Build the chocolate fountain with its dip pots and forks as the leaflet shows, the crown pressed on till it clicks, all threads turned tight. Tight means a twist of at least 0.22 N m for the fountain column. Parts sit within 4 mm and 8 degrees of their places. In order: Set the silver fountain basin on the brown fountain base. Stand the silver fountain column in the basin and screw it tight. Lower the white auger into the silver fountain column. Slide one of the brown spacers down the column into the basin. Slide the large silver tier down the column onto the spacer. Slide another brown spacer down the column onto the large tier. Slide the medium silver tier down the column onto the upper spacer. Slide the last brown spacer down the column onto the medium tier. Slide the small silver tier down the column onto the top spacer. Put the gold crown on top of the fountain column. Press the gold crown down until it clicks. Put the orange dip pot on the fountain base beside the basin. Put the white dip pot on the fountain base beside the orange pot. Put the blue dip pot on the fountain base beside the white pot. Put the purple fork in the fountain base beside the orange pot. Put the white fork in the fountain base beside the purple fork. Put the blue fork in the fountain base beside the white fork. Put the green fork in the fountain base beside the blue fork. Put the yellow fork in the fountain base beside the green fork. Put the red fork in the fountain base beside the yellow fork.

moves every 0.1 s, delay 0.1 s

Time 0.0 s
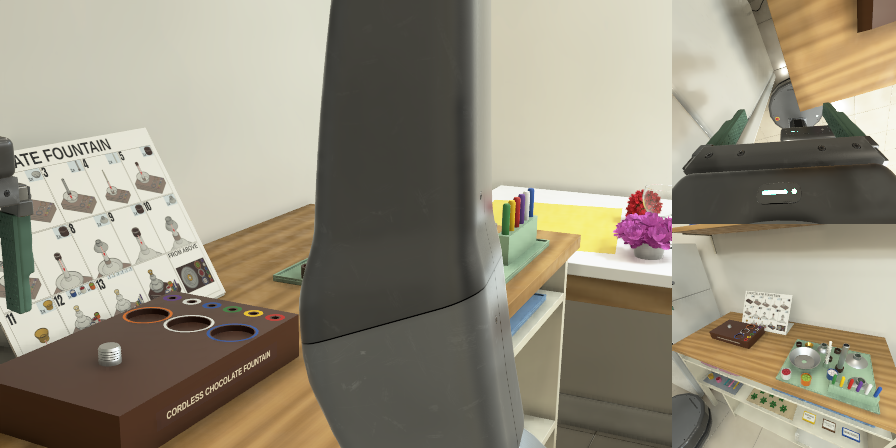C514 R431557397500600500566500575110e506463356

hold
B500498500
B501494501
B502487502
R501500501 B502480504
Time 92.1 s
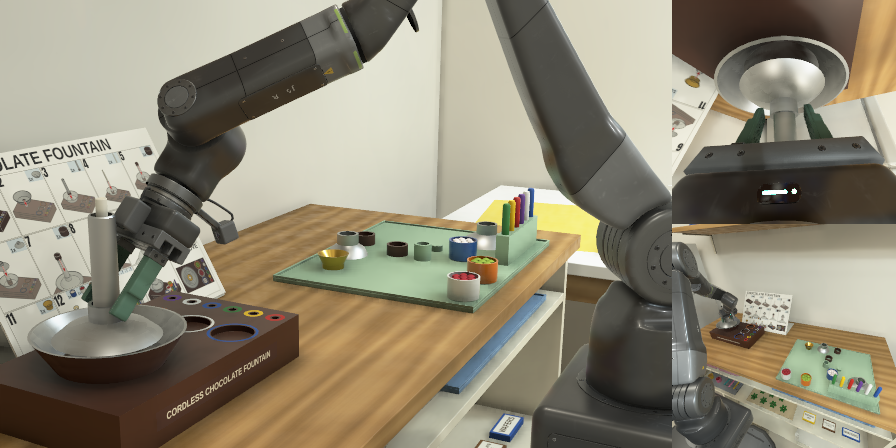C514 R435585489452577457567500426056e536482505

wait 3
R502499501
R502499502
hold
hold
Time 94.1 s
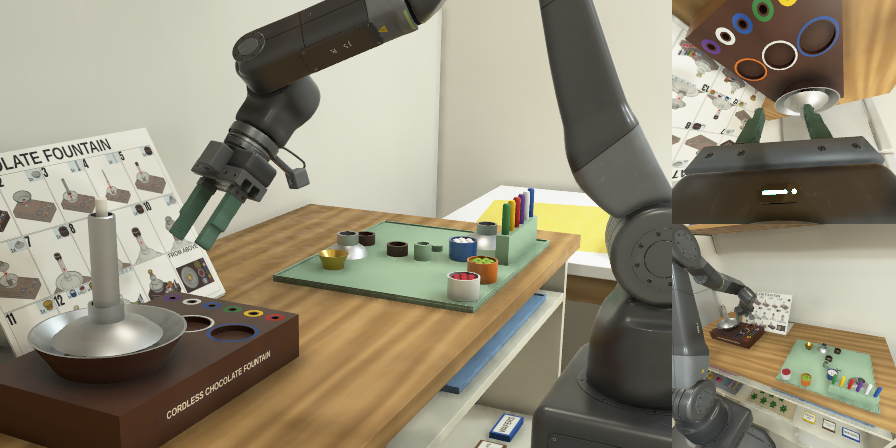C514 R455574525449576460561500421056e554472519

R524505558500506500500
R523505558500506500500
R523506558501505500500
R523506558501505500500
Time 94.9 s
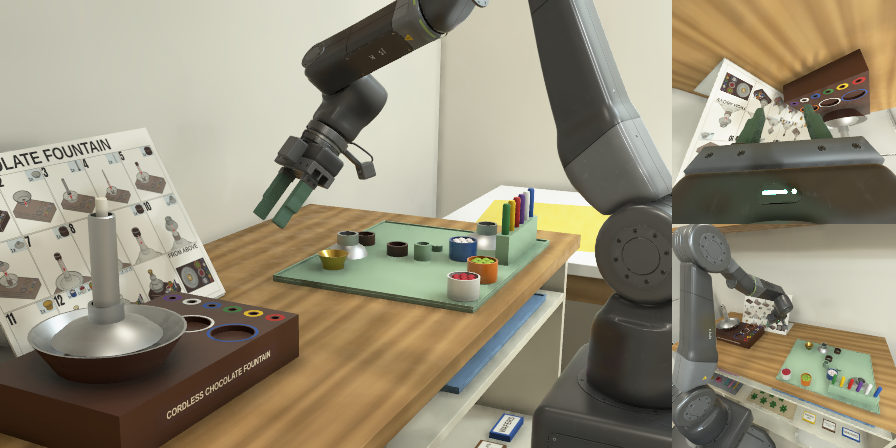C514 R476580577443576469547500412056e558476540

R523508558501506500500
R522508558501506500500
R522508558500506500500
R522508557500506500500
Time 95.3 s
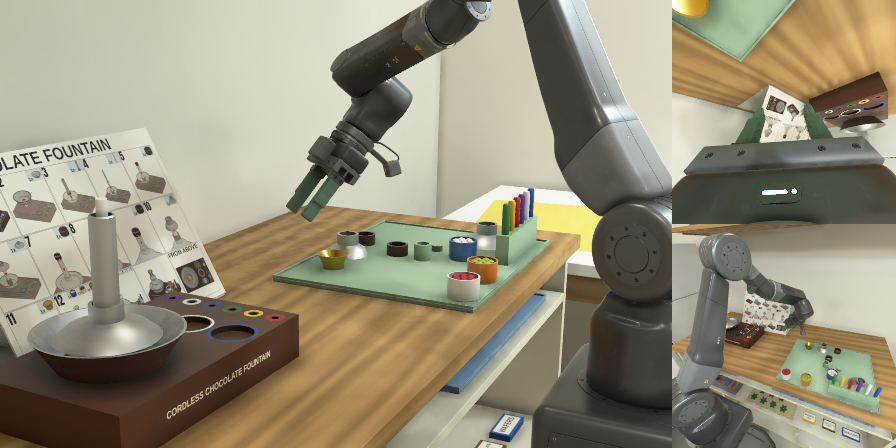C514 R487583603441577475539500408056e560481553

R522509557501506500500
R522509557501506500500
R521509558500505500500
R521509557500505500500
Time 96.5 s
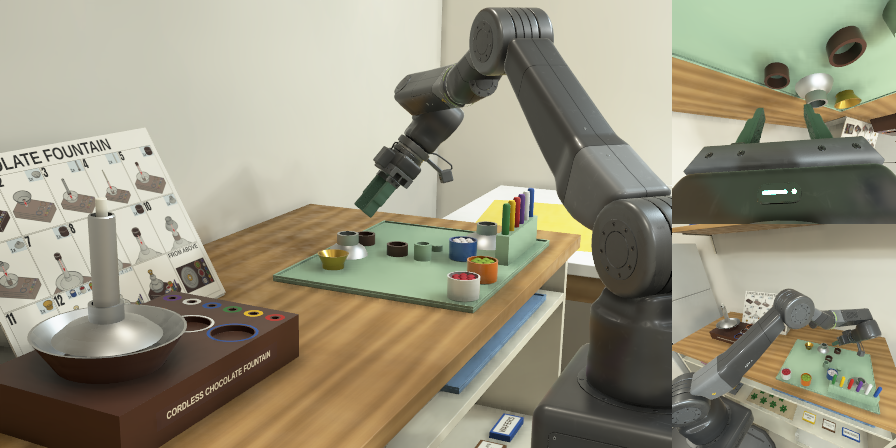C514 R514597671437576486521499402056e567515595

hold
hold
hold
hold
hold
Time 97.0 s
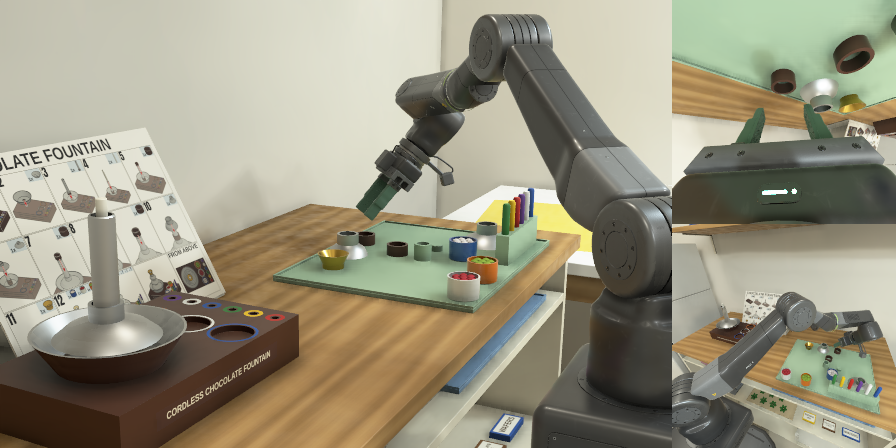C514 R515599673437577487521500402056e567516596

R500499497
R499499497
hold
hold
hold
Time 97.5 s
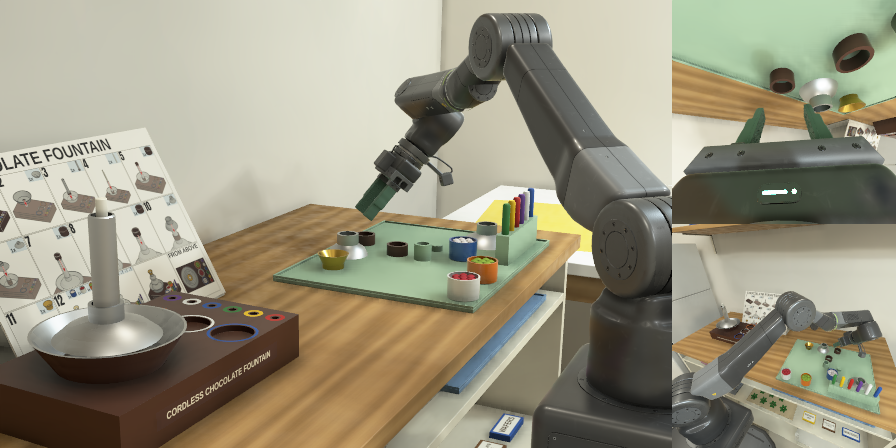C514 R514599673437577487521500402056e567516595

R501504499
R501511499
R501518499
R500522498
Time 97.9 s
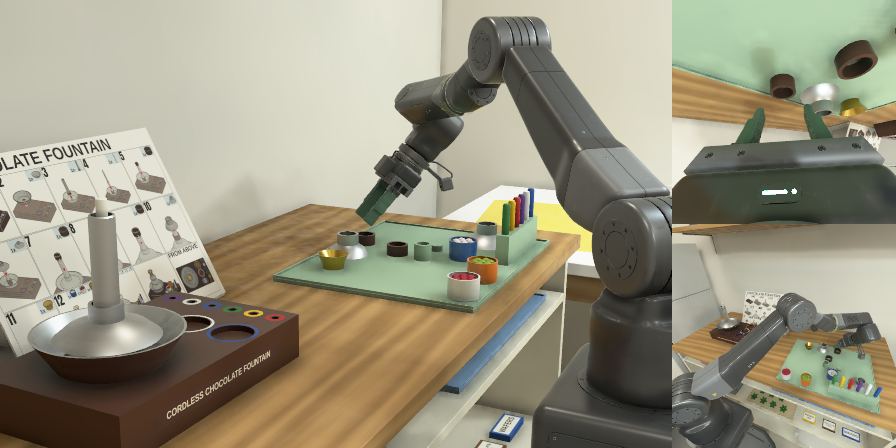C514 R514603673437577487521500402056e567517596

R500519498
R500512499
R501505499
hold
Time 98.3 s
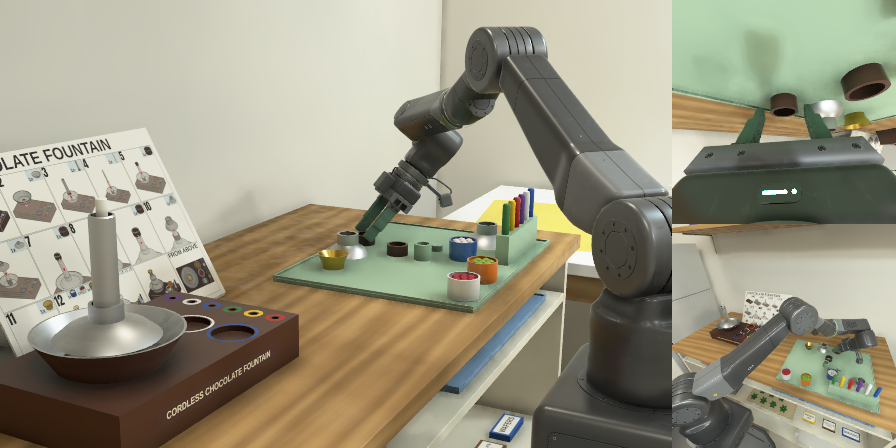C514 R514610673437577487521500402056e566521598

hold
R500499498500500500478
hold
hold
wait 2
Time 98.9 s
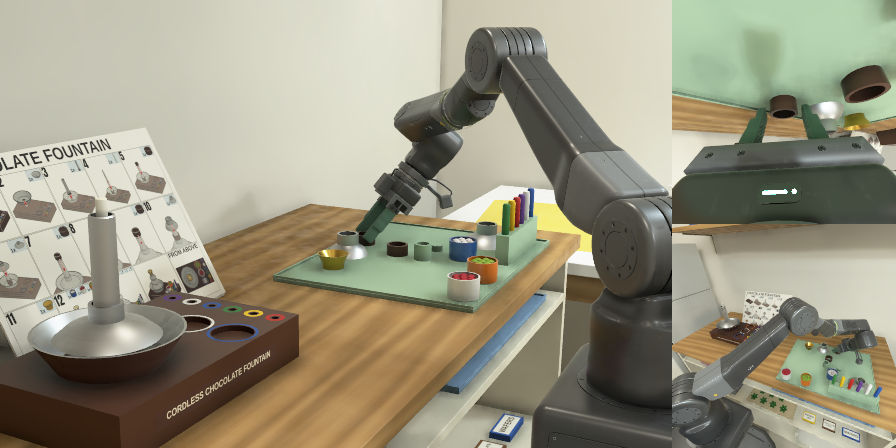C514 R514611672437577487521500402050e566521598

hold
R501498499500500500494
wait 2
R500499499
hold
R500498499
R500490498
R499480496
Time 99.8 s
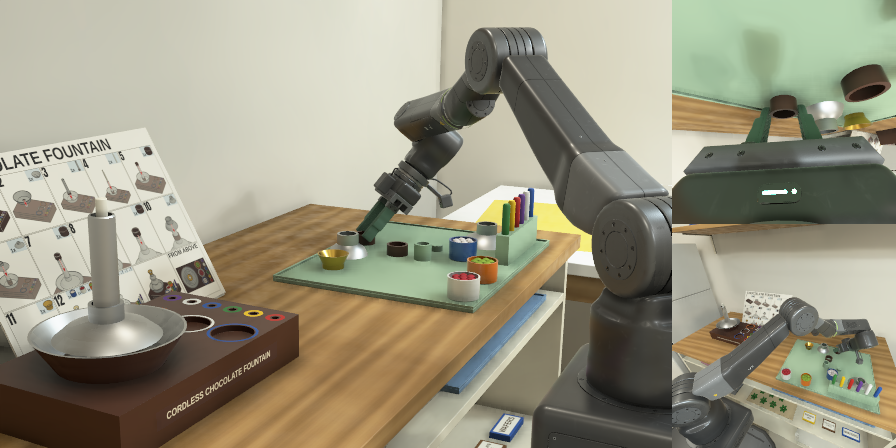C514 R514610673437577486521500402038e566521598

R496465487500499500500
R492455476500498500500
R486454463500497500500
R481460452500496500500
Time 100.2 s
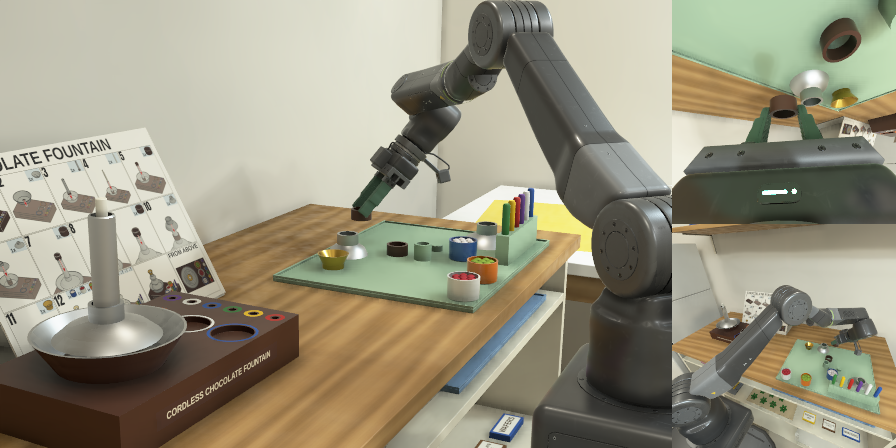C514 R512597667437577486522500402038e566511592

R479466446500496500500
R478471444500495500500
R477475442500495500500
R477477441500495500500
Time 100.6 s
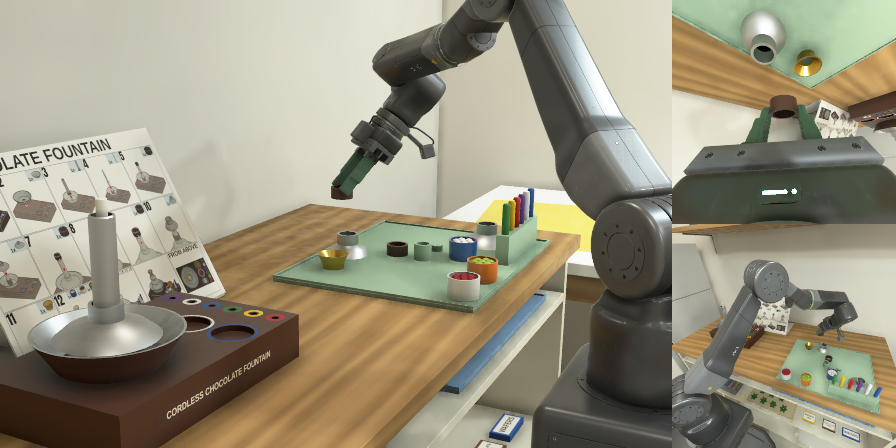C514 R503582646438577482528500404038e564494576

R477478440500495500500
R477480440499495500500
R477482440499494500500
R477483440500494500500
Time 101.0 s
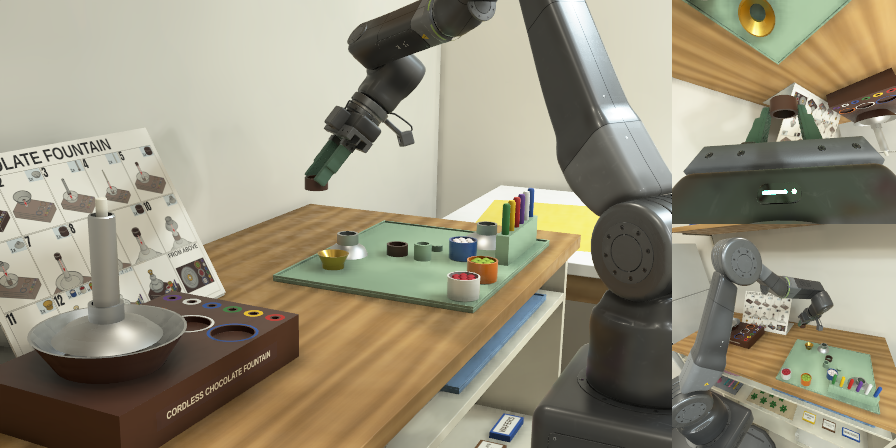C514 R492573620440577478535500406038e563482558

R476483440500494500500
R476483439500494500500
R477484439500494500500
R477485439499494500500
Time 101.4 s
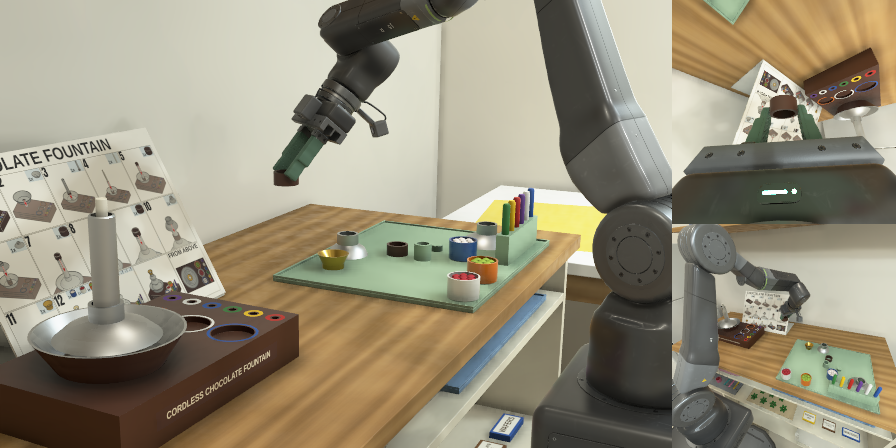C514 R479565591442577472544500410038e562475543

R477485440499494500500
R476485440500494501500
R477485440500495501500
R477487440500495500500
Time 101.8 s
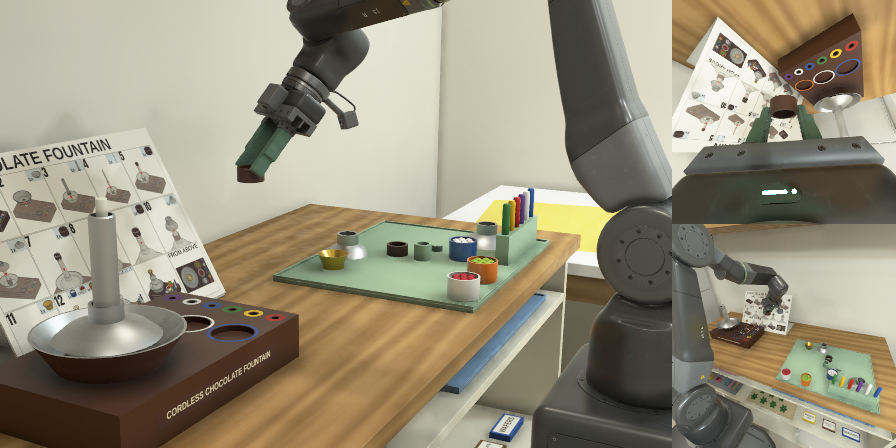C514 R467559565445577467552500414038e563471530

R477487439500494500500
R476487439500494500500
R477486440499495501500
R477487440499496501500
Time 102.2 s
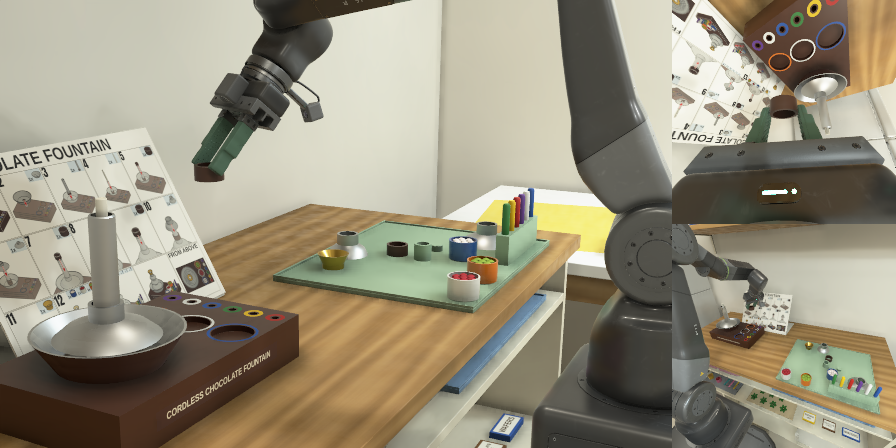C514 R456553538448577463559500419038e562469521

R477488440500496500500
R476489439500496500500
R476490440500496501500
R478491442500496501500
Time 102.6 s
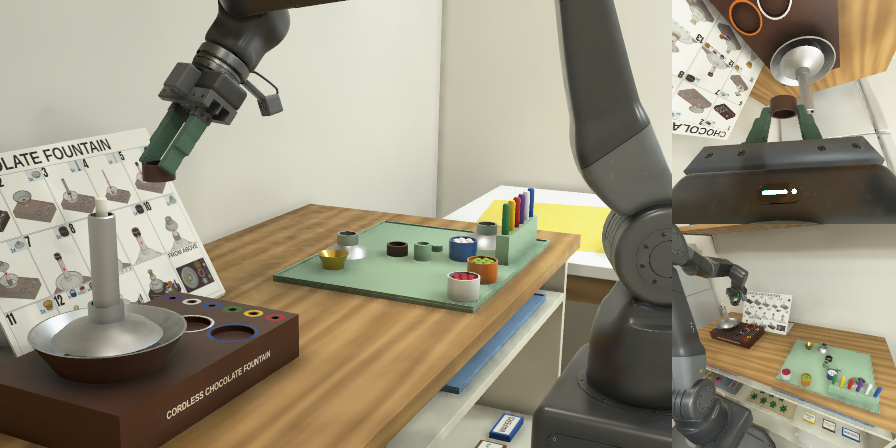C514 R445548512450577460563500423038e559470513

R481493448499497500500
R484496458499498500500
R489501472
R495504485500499501500
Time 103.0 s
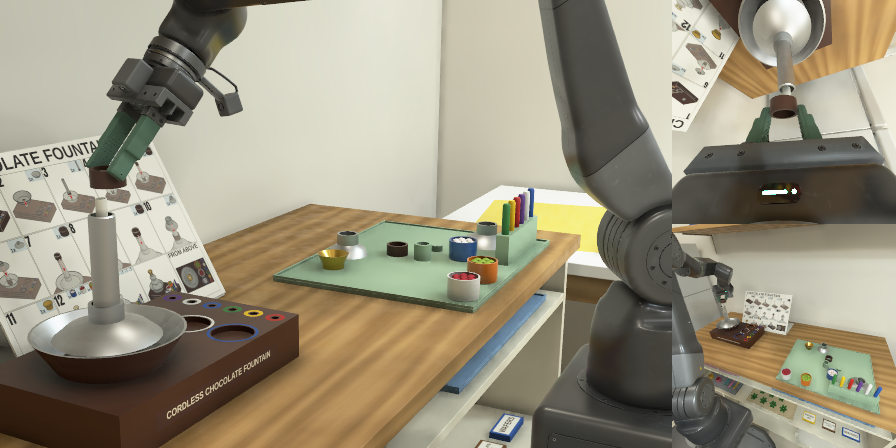C514 R436547491452577458566500425038e553472506

R499503494
hold
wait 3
R502499501
R503499502
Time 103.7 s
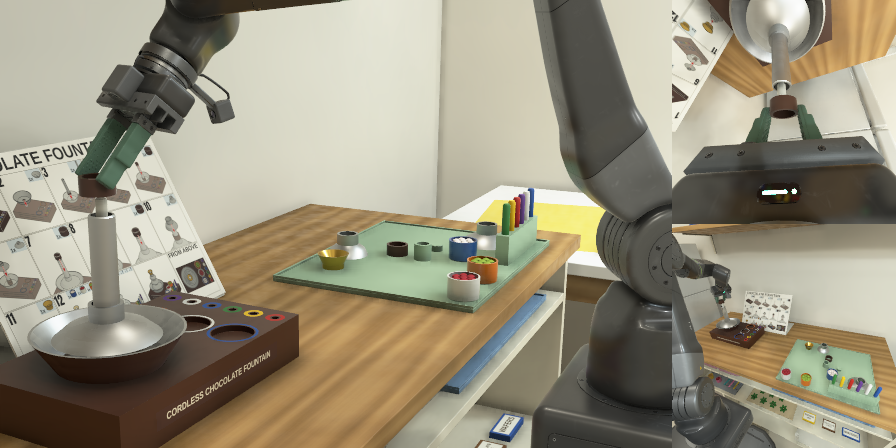C514 R434548488452577457567500426038e551473505

R503499503
hold
hold
hold
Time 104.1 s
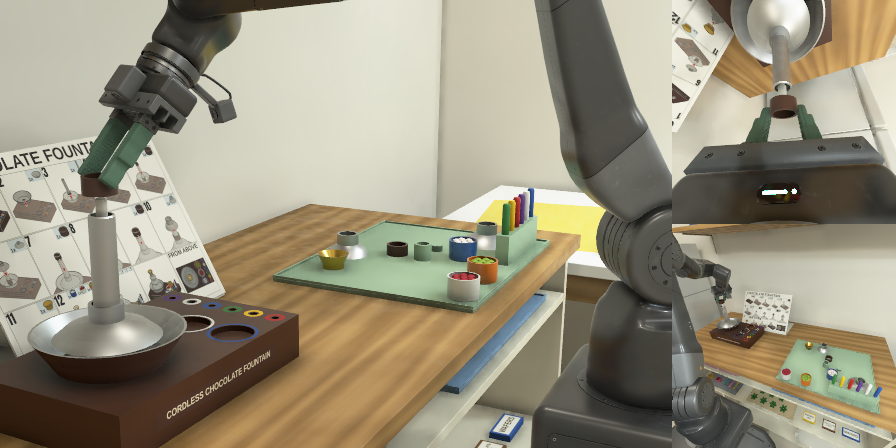C514 R435548489452577457567500426038e552473505

R501506500
R501513500
R501515500
R502514500
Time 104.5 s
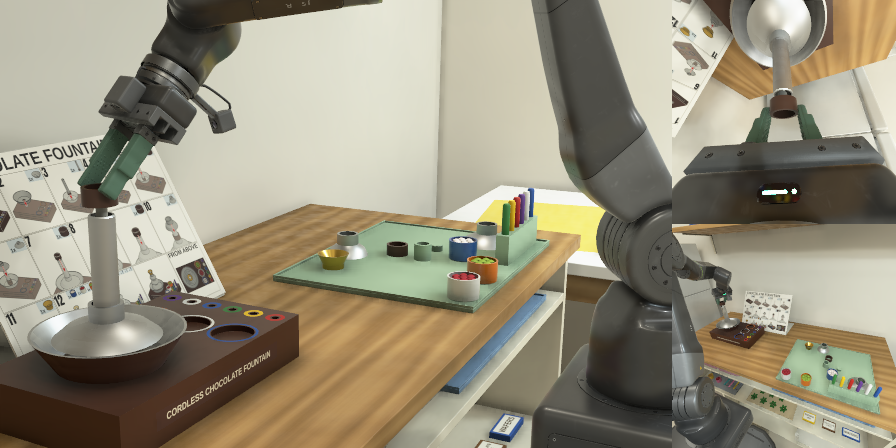C514 R435551489452577457567500426038e550473505

R502518500
R501524500
R501532501
R501537501
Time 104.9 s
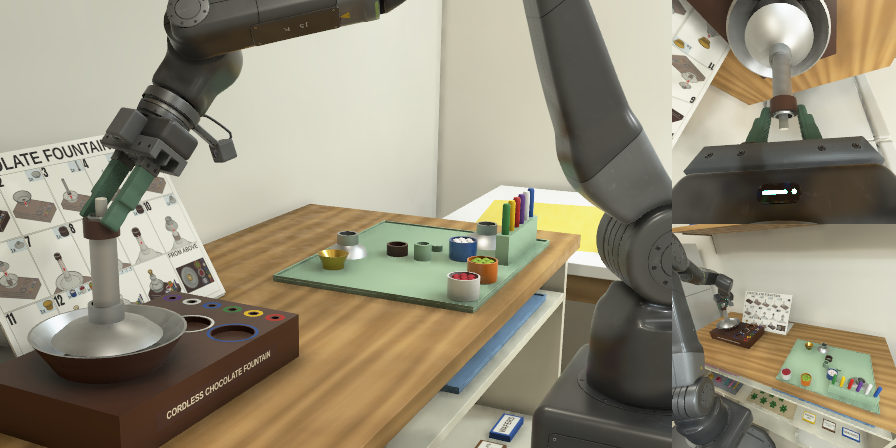C514 R435562489452577457567500426038e547475505

R502537500
R502532500
R502522500
R501512501
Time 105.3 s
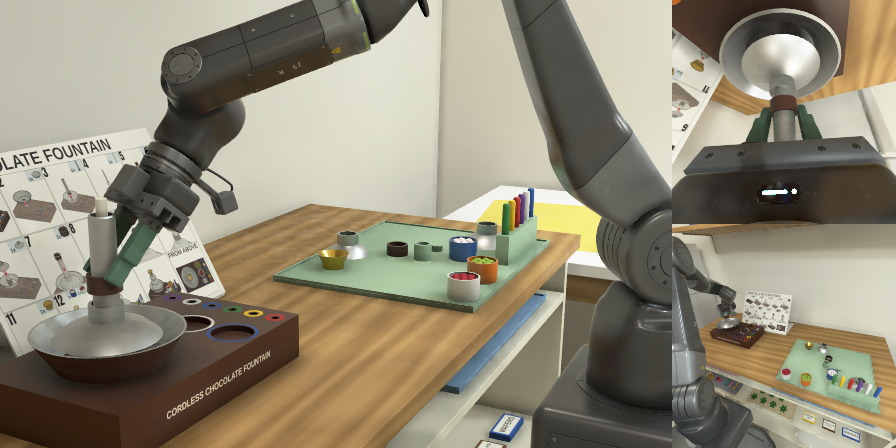C514 R435576489452577457567500426038e541479505

R502505501
hold
R501499500
R501499500
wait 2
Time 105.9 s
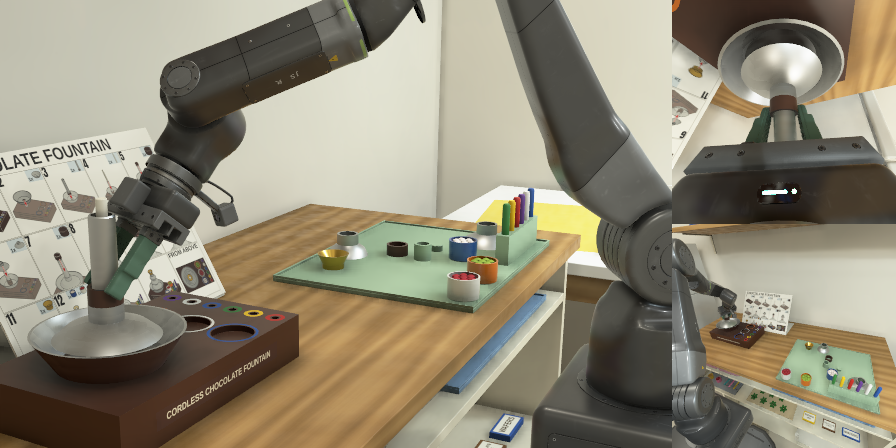C514 R435579489452577457567500426038e539480505

R502499500500500500518
hold
hold
hold
hold
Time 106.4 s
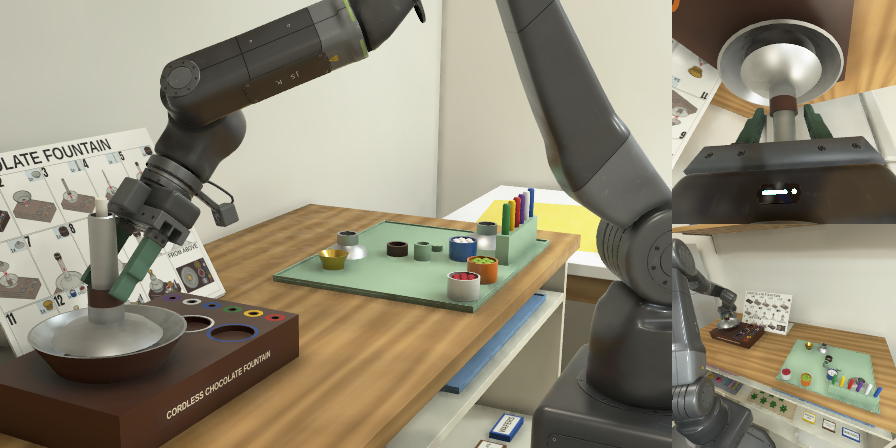C514 R435580489452577457567500426056e539480505

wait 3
R505492504
R510485509
R518478518500498500500
R525475526500495500500
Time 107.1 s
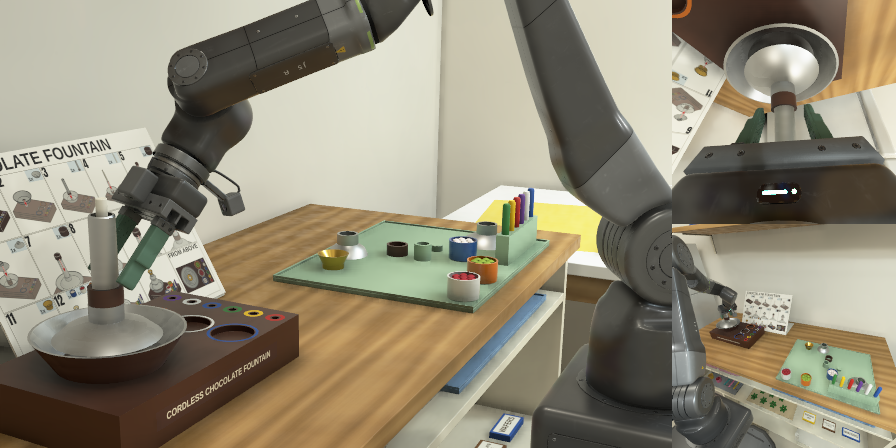C514 R437577491452577457567500426056e542478505

R532480538500492500500
R537489546500489500500
R539496550500487500500
R540499551500485500500
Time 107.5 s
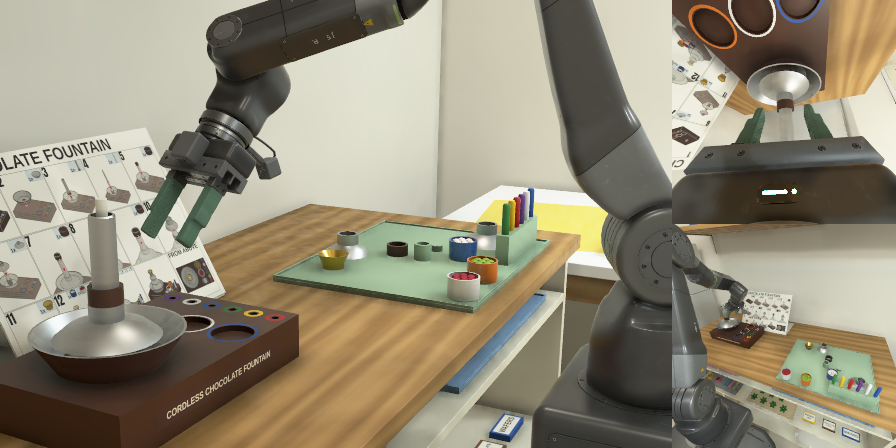C514 R452569508458577451576501436056e552473513

R540502552500484499500
R540504552500483499500
R539505552500482500500
R539506552500480500500
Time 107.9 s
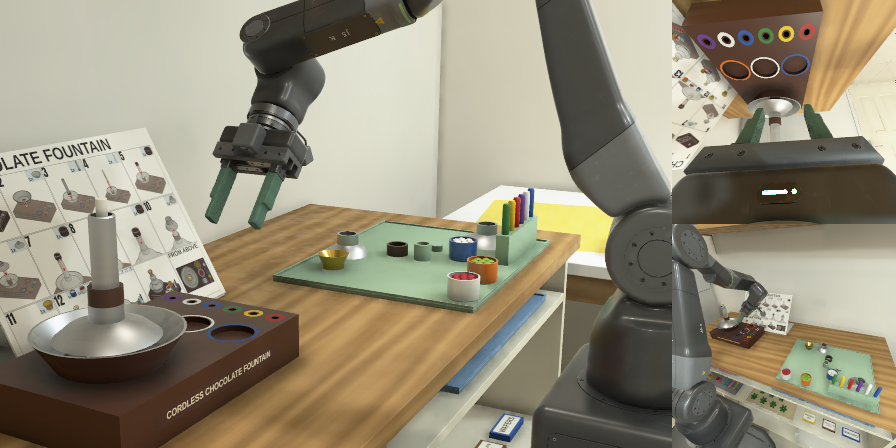C514 R470569530471577442590500456056e555473523

R539506552500479499500
R539507552500479499500
R539507552500479500500
R539508552501478500500
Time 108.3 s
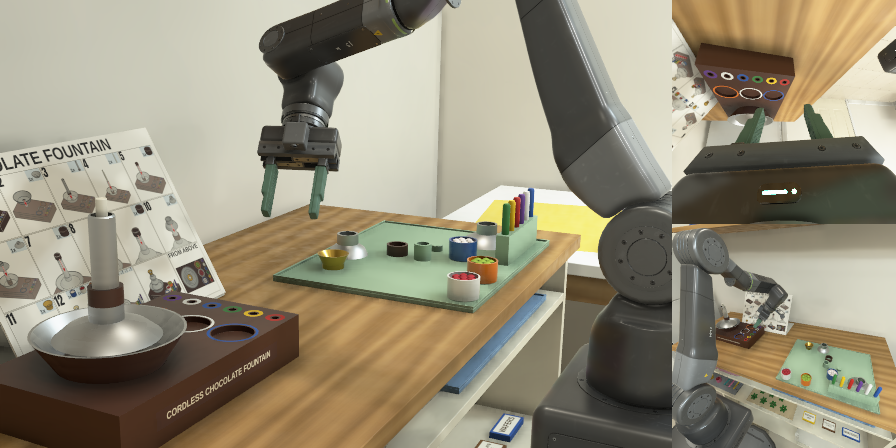C514 R487572553490576436599501485056e552477535

R539508552501477499500
R538508552500477499500
R538509552500477499500
R538509552501477500500
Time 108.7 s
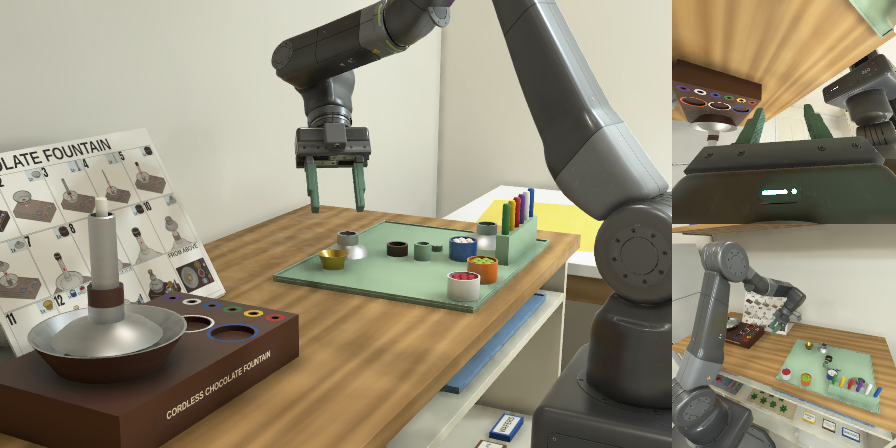C514 R504575575511576436598501518056e549483548

R538509552501476500500
R539509552501476499500
R538509553501477499500
R538509553500477499500
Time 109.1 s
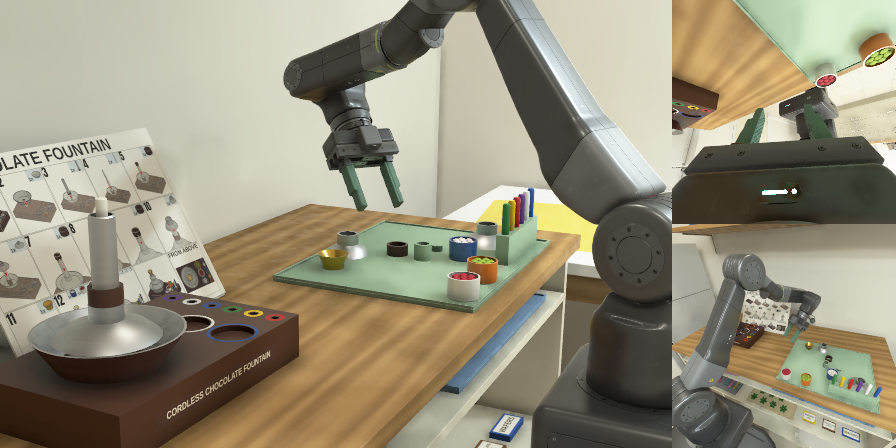C514 R521579598532577444586501550056e547491559

R538510552500477499500
R538510552501478500500
R538510553501479500500
R538510553501479500500
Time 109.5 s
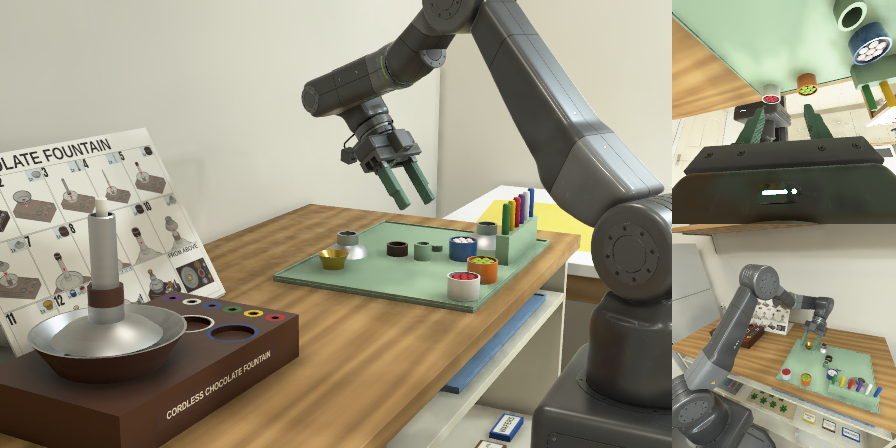C514 R538583620548577457566501575056e547498569

R537511553501480500500
R537510552501481499500
R537511552501482499500
R537512552501483500500
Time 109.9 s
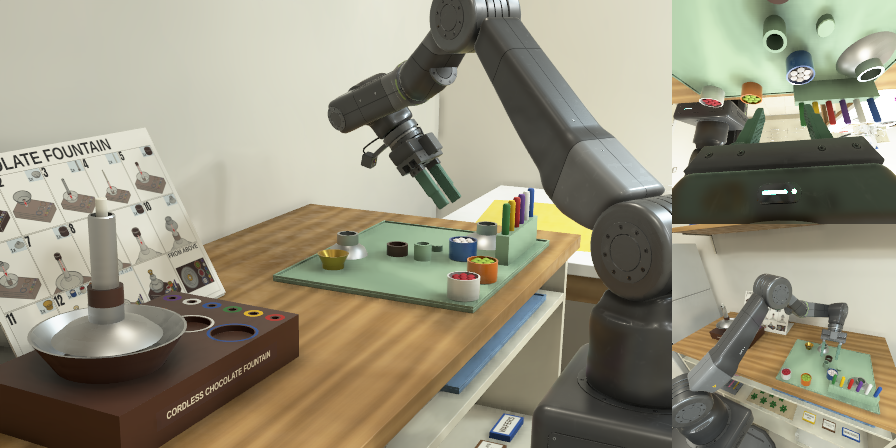C514 R553587640557577470545501589056e551505579

R536512552501484500500
R535512550501486500500
R530513543501488500500
R525513535501491499500
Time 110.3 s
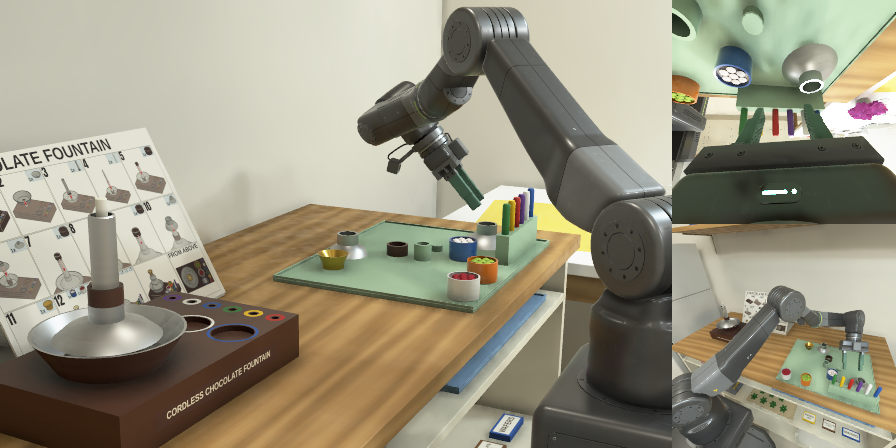C514 R571593665562577485522501598056e557514590

R516512523501494499500
R508510512501496500500
R503504504
R501500501
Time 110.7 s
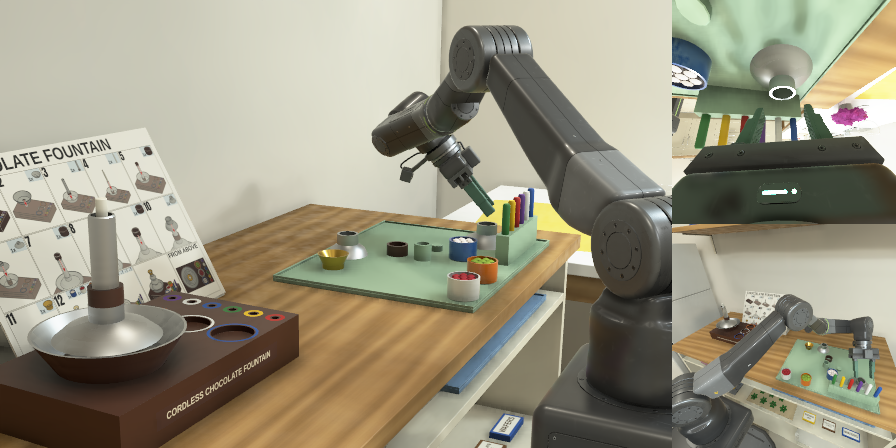C514 R577598673563577490514501599056e560520595

R500500500501500500500
R500500499
hold
hold
hold
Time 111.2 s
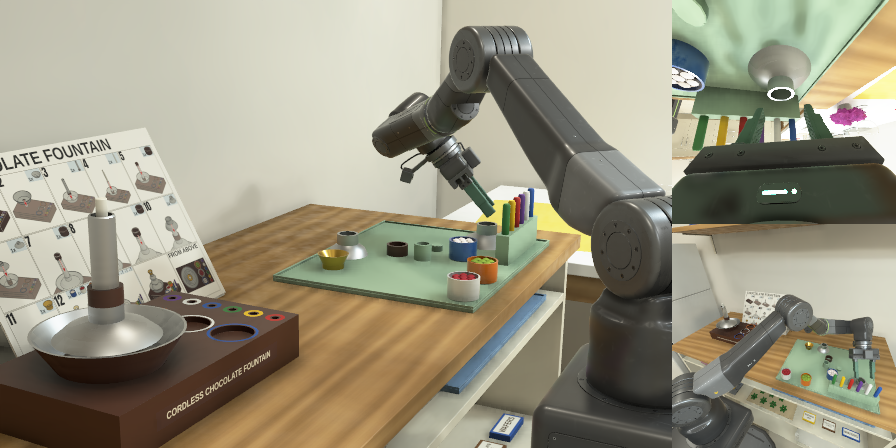C514 R577598674564577491514500599056e560521595

R500499498
R499499497
hold
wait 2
R501507498
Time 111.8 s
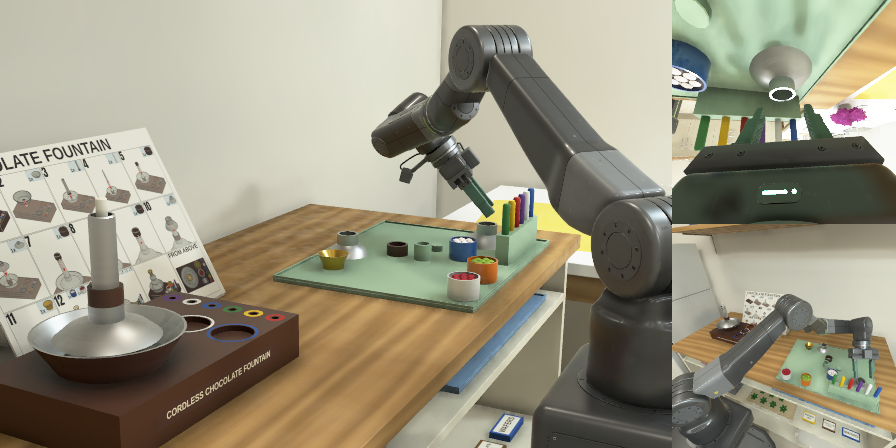C514 R576598673564577491514500599056e560520595

R501516498
R501519498
R500516499
R500509499
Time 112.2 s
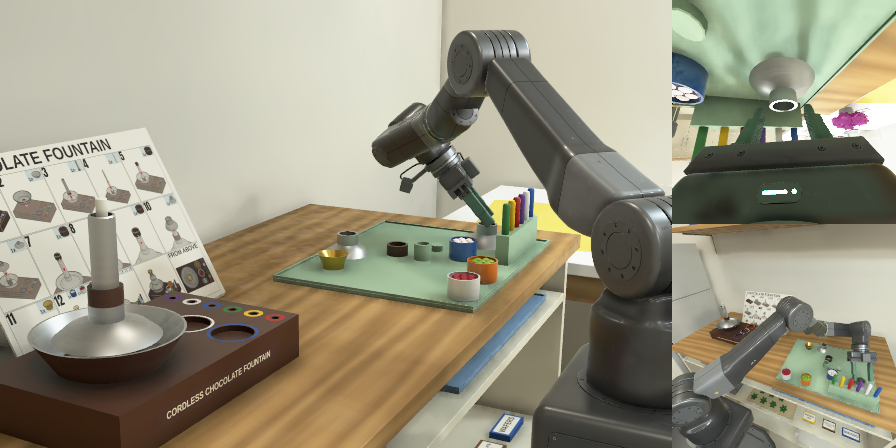C514 R577603673564577491514500599056e559523596

hold
hold
R500499499500500500477
hold
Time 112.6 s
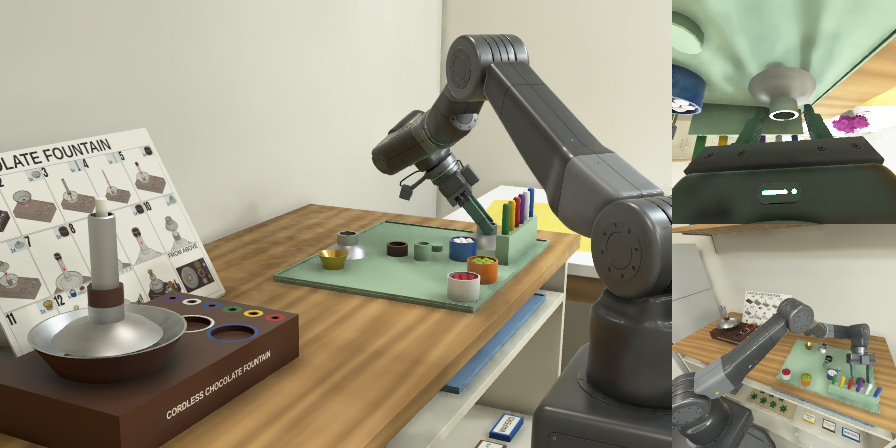C514 R576606673564577491514500599056e559524597

hold
hold
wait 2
R501499498500500500492
hold
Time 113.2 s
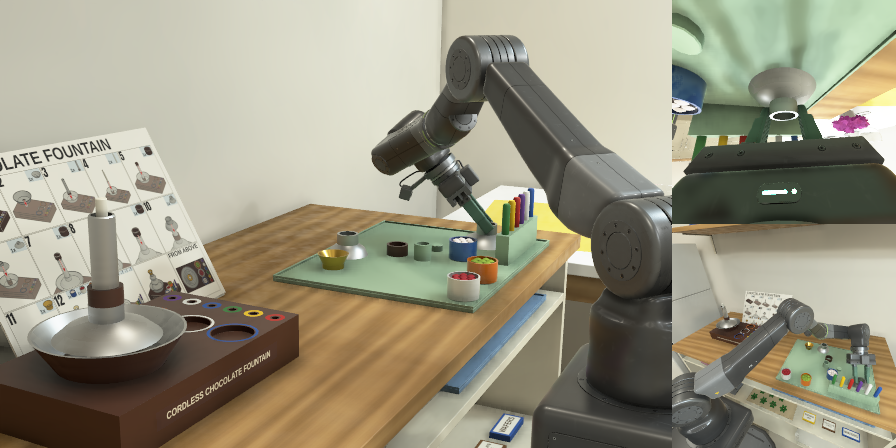C514 R576606673564577491514500599039e559524597

hold
hold
R499491499
R496482498500501500500
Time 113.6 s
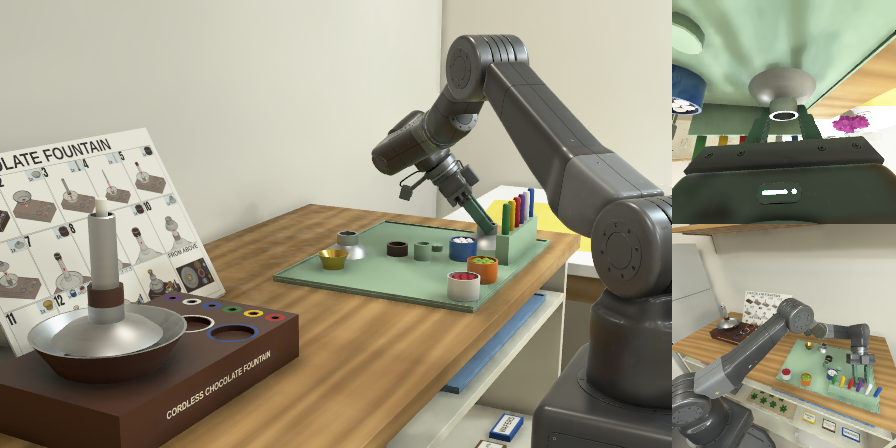C514 R576606673564577491514500599038e559524597

R486473489501503501500
R475467477501505501500
R467466464500507502500
R465470455500509504500
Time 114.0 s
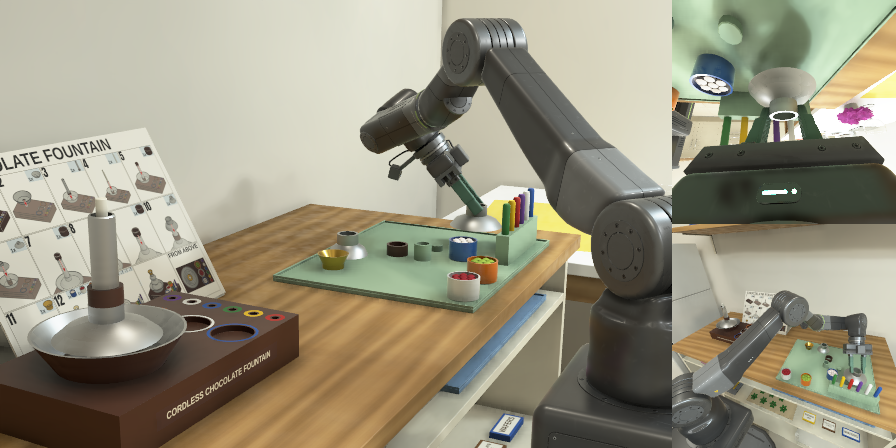C514 R570596669562577489518499598038e557518592

R465473450501510506500
R465475448502511508500
R465478446503512511500
R466480445504512513500
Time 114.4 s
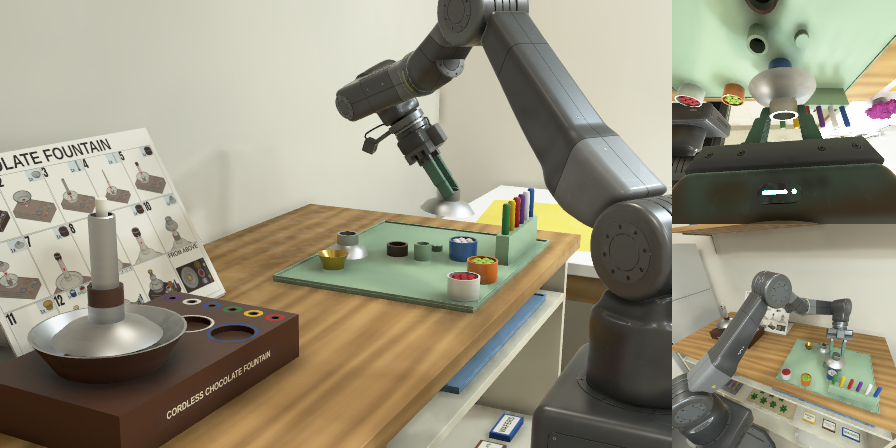C514 R552583646552584482534499594038e554503579

R467480444506513515500
R467481444507514516500
R466482443508514517500
R465484442510514517500
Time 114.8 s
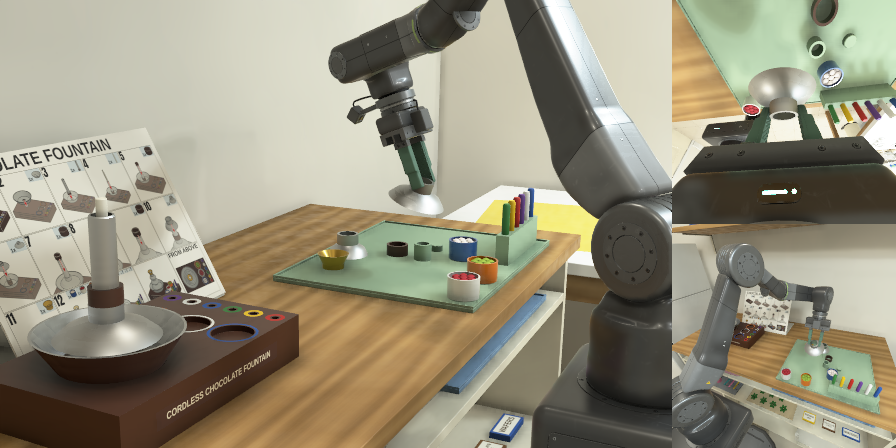C514 R539576625532593483549499587038e558485559

R465484441510515515500
R464484442509515513500
R463484443508515511500
R463484443507515508500
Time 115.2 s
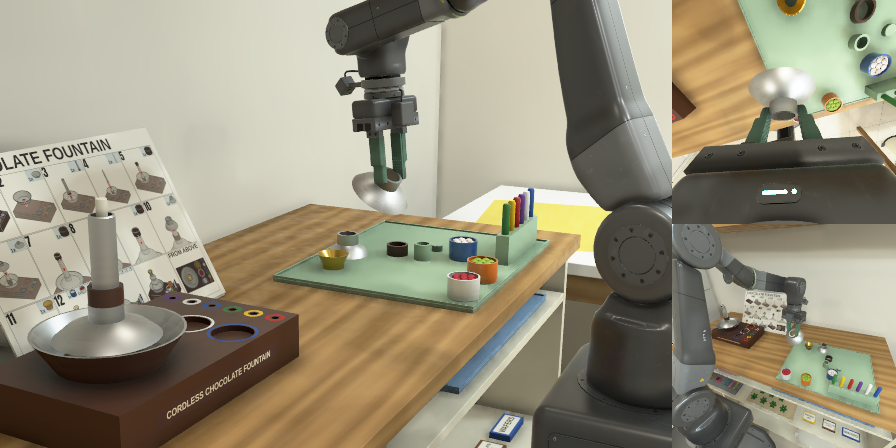C514 R521568598507600495569499572038e566471536

R462484443504516505500
R461483444500516502500
R460482445496515498500
R460482446493515496500
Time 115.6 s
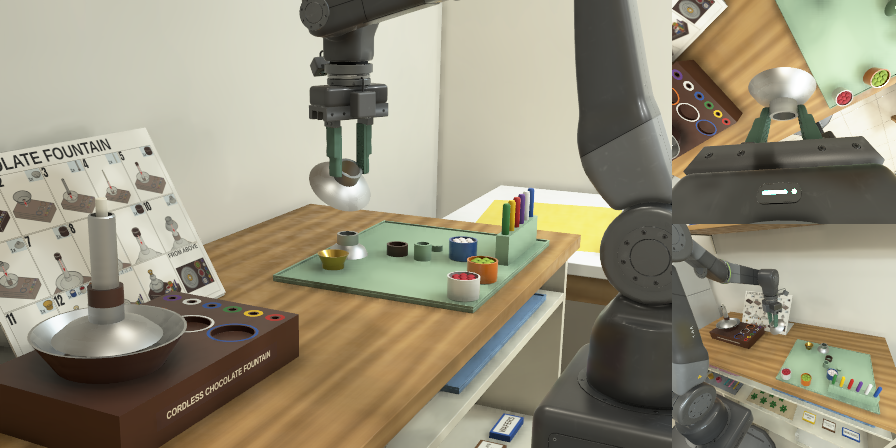C514 R506562577501600499582500557038e570467522

R459482447489515495500
R459481448485515494500
R459481449483515493500
R460482449482515494500
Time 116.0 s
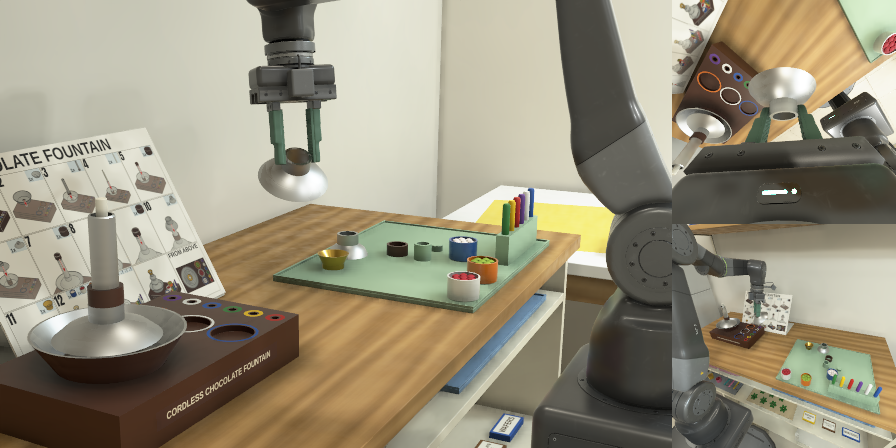C514 R485553551507598480594500534038e561470520

R460483450481514495500
R461483450481513497500
R461484450483513498500
R462484449485513498500
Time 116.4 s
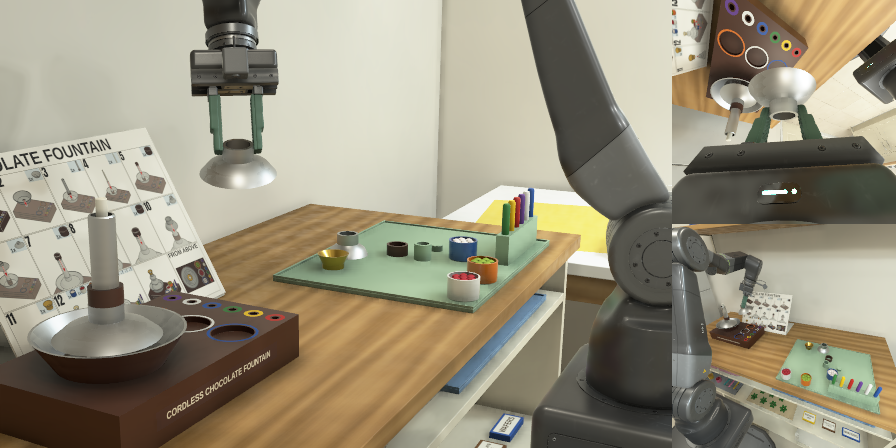C514 R467546530507588454599500515038e549475520

R462486448487512499500
R462488448490511500500
R462490448493510501500
R463493448495510501500
